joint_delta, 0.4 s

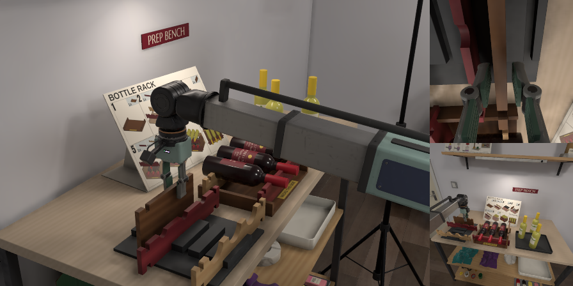R joints 2 96 150 150 0 -96 89, 805 -34 105, 0 0 -100, 100 -3 0, 24. Torso joints 612. Camera 244 817 642, 43 -82 -38, -88 -47 0

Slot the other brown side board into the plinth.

R501500499499504503499476
